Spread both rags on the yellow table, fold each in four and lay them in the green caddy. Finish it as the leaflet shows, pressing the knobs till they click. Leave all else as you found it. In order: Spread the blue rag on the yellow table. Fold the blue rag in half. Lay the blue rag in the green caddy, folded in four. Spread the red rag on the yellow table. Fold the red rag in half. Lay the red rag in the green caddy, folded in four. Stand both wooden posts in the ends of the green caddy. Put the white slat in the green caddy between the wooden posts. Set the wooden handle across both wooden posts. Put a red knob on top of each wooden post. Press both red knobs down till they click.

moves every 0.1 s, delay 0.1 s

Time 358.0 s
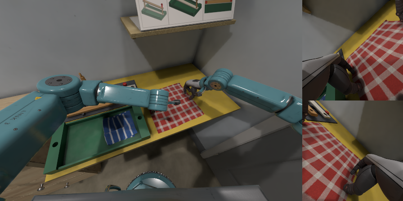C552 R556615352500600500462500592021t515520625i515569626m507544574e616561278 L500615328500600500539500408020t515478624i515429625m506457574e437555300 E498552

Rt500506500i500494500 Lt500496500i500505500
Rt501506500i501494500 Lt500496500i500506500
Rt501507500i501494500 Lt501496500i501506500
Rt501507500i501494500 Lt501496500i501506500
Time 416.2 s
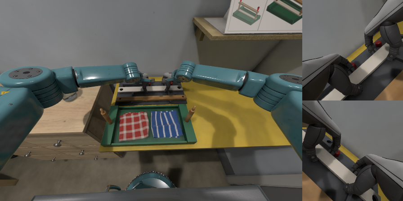C552 R521612364483599498485500599035t515521624i521571625m504570625e592552298 L493612363517599499493500400039t515483625i521428625m504431626e423548299 E498552

Rt502527492i500482495m501489497 Lt501477495i499512498m500504498
Lt501480496m500506498
Li499513497m500508497
hold
R499500500
hold
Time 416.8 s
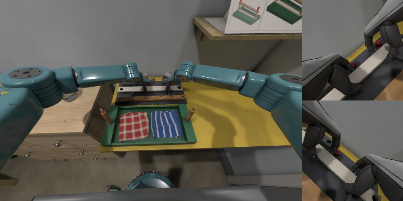C552 R521612364483599498486500599034t516521624i521571625m505570626e592553298 L493612363517599499493500400035t515480625i521429625m504430625e423548299 E498552

R500499500 L500499500
R500495500 L500494500
R500488500 L500488500
R500478498 L500478499
R499469496e505482501 L500470496
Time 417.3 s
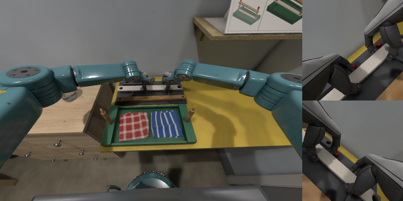C552 R521610364483599498486500599034t516521624i521571625m505570626e592552298 L493610363517599499493500400035t515480625i521429625m504431625e423547299 E498552

R499464489e508479499 L499464489m500506498
R498463480e511481497 L499462480t501479495m500507498
R498463472e513482495 L498462472t501477494i500514497
R497465467 L498464467t502474493i500516496m500508497
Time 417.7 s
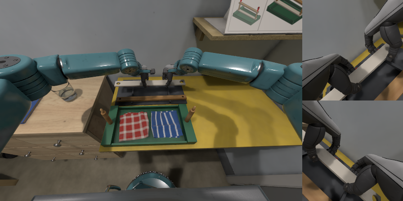C552 R521595359483599498486500599034t516521624i521571625m505570626e596544298 L492595358517599499493500400035t515480625i521429625m504430625e418539298 E498552

R497464466 L497464466t502473492i500517495m501509497e484477493
R497466465 L497466464e486477493
R497469462 L497469461e486479492
R497473459 L497473459499500500500e487482492
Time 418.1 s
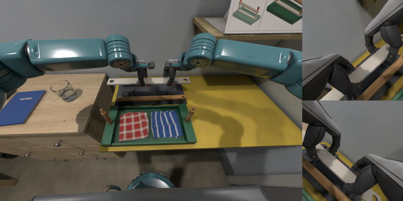C552 R520580345483599498486499599034t516521624i521571625m505570626e601537296 L491580344517599500493501400034t515479624i521429625m504430625e411530295 E498552

R496478457 L497479457e491485493
R496485458499499500500 L497485457e493488494
R497491467 L498490466e496492496
R498494478 L499494477499500500500e497493497
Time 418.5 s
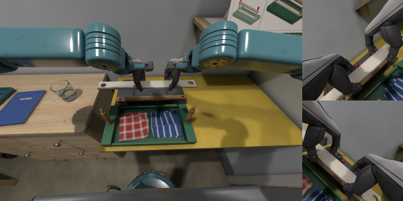C552 R519571329483599498486499599034t516521624i521571625m505570626e603531294 L490571328517598500494501400034t515479624i521429625m505430625e407524292 E498552

R499497489 L499498489
hold
hold
hold
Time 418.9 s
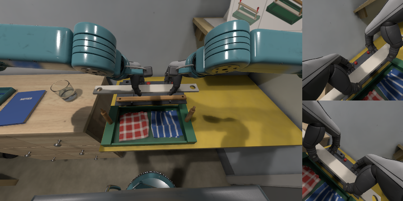C552 R518569321483599498485500599034t516521624i521571625m505570626e603530294 L490569320517598499494500400034t515479624i521429625m505430625e406522292 E498552

B499500500
B491500499
B480501497
B476502497
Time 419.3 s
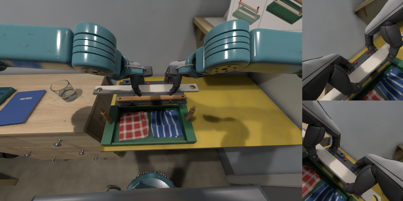C552 R518570321483599497485500599034t516521624i521571625m505570626e603530293 L490570320517598499494500400034t515479624i521429625m505430625e406522291 E498552

B482501498
hold
hold
hold
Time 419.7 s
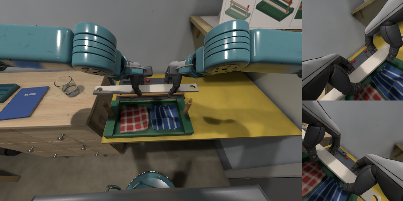C552 R518569321483599498485500599034t516521624i521571625m505570626e603530294 L490569320517598499494500400034t515479624i521429625m505430625e406522292 E498552

hold
hold
hold
L500500500
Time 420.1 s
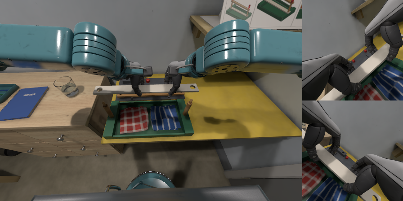C552 R518569321483599497485500599034t516521624i521571625m505570626e603530294 L490569320517598499494500400034t515479624i521429625m505430625e406522292 E498552

hold
hold
hold
R501502496 L501502496
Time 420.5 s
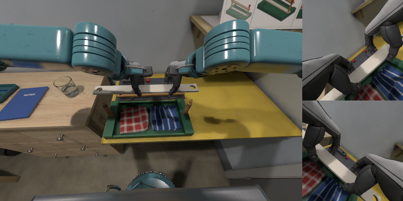C552 R518569321483599497485500599034t516521624i521571625m505570626e603530294 L490569320517598499494500400034t515479624i521429625m505430625e406522292 E498552

R502505492 L502505492
R503510487 L503510486
R503514484500499500500 L503514484
R502517487 L502516487
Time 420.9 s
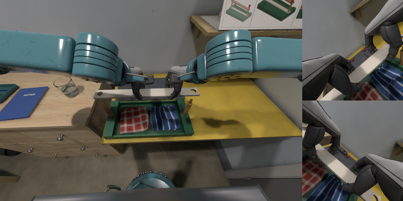C552 R519572317483599497485500599034t516521624i521571625m505570626e604531293 L491573316517598499494500400034t515479624i521429625m505430625e407523292 E498552

R501518493 L502518493
R501519498 L501519497
R500518500 L500518499
R500515500 L500515500500500500500
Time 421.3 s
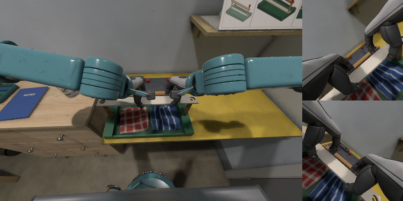C552 R519580314483599497484500599034t516521624i521571625m505570626e605535292 L491580313517598499494500400034t515479624i521429625m505430625e408527293 E498552

R500514499 L500514500e502504501
R500514500 L500514500e502504501
R500515500 L500515500
R500518500 L500517500
